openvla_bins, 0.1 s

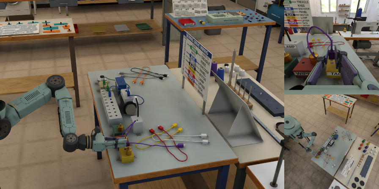R -97 228 1587, 96 2 29, 25 47 -85, 18. Base. Camera 1060, 1 -87 -49

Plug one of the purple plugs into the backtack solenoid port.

128 130 129 128 128 128 18 128 128 128
